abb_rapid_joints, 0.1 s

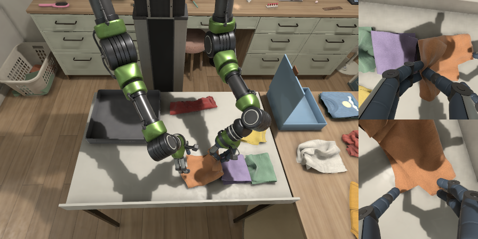R joints -27 27 43 37 -89 24, 500 105 57, 14 35 -92, 97 -22 7, 67, tips 0 -43 146, 12 42 147, -12 41 147. L joints 14 3 85 41 -91 72, 508 245 103, 17 0 -99, 0 -100 0, 0, tips 0 16 143, 12 1 146, -12 2 146. Torso joints 801. Base. Camera 828 35 868, -55 5 -83, 4 100 3
T_ROB_R: MoveAbsJ [-26.9,26.7,42.7,36.9,-89.3,23.7], vmax, fine, tool0;
T_ROB_R: g_MoveTo 67.3;
T_ROB_R: Set_thumb [0.0,-42.9,145.7];
T_ROB_R: Set_index [11.5,41.6,146.8];
T_ROB_R: Set_middle [-11.5,41.4,146.7];
T_ROB_L: MoveAbsJ [13.7,3.2,85.5,41.0,-90.7,72.2], vmax, fine, tool0;
T_ROB_L: g_MoveTo 0.0;
T_ROB_L: Set_thumb [0.0,15.9,143.4];
T_ROB_L: Set_index [11.5,1.2,146.2];
T_ROB_L: Set_middle [-11.5,1.7,145.6];
Set_torso [800.5];
Set_base [0.0,0.0,0.0];

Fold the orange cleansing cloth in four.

T_ROB_R: MoveAbsJ [-27.0,27.6,40.0,37.0,-87.9,22.8], vmax, fine, tool0;
T_ROB_R: g_MoveTo 67.7;
T_ROB_R: Set_thumb [0.0,-43.2,145.7];
T_ROB_R: Set_index [11.5,42.0,146.9];
T_ROB_R: Set_middle [-11.5,41.6,146.7];
T_ROB_L: g_MoveTo 0.5;
T_ROB_L: Set_thumb [0.0,6.1,140.0];
T_ROB_L: Set_index [11.5,11.7,140.8];
T_ROB_L: Set_middle [-11.5,11.4,140.4];
Set_base [0.0,-0.2,0.0];
